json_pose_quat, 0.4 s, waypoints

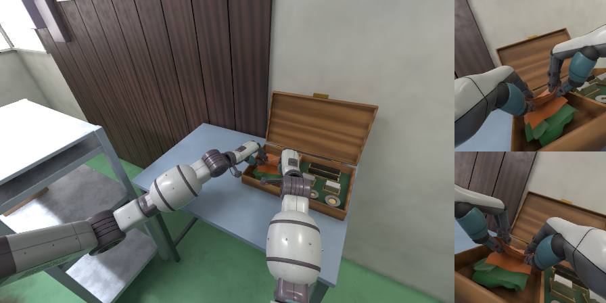R 970 -112 933, 52 34 -78, 81 9 58, 0, tips 22 48 153, 30 65 155, 5 61 154. L 964 -23 927, 51 -35 -79, -81 9 -57, 0, tips 22 -52 154, 30 -69 156, 5 -61 154. Base. Camera 289 -304 1554, 65 45 -61, 52 -85 -8
{"right": {"position": [0.970, -0.112, 0.933], "rotation": [0.099, 0.595, 0.733, 0.313], "gripper": 0.000, "thumb": [0.022, 0.048, 0.153], "index": [0.030, 0.065, 0.155], "middle": [0.005, 0.061, 0.154]}, "left": {"position": [0.964, -0.023, 0.927], "rotation": [0.094, -0.595, 0.734, -0.314], "gripper": 0.000, "thumb": [0.022, -0.052, 0.154], "index": [0.030, -0.069, 0.156], "middle": [0.005, -0.061, 0.154]}, "base": [0.000, 0.000, 0.000]}

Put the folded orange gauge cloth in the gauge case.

{"right": {"gripper": 0.030, "thumb": [0.022, 0.032, 0.153], "index": [0.030, 0.082, 0.154], "middle": [0.006, 0.082, 0.154]}, "left": {"rotation": [0.094, -0.593, 0.735, -0.316], "gripper": 0.030, "thumb": [0.021, -0.032, 0.152], "index": [0.030, -0.083, 0.154], "middle": [0.006, -0.082, 0.154]}}
